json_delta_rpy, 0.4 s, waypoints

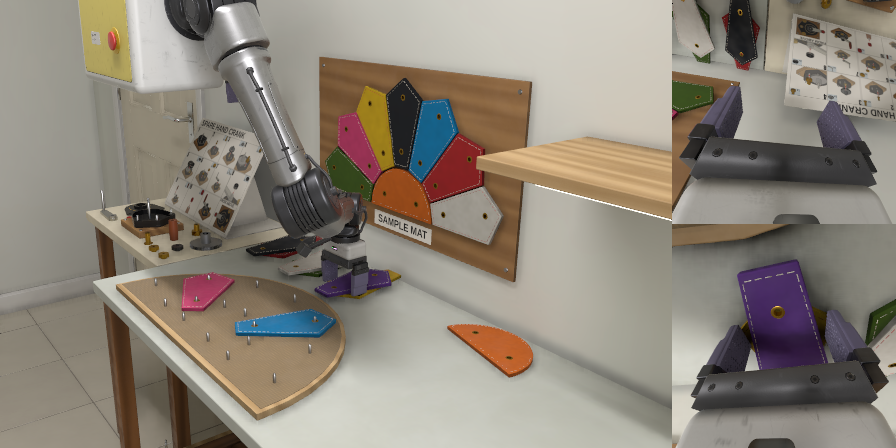R 336 -200 22, 0 0 -100, -3 100 0, 94. L 346 255 378, 0 0 -100, 0 100 0, 94. Base. Camera -551 -1387 639, 56 77 -31, 81 -59 0

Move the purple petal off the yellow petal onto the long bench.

{"right": {"position": {"x": -0.2, "y": -0.1, "z": -0.1}, "rotation": {"roll": 0.4, "pitch": -0.3, "yaw": 0.0}, "grip": 0.77}, "left": {"position": {"x": 0.0, "y": -0.1, "z": 0.0}}}
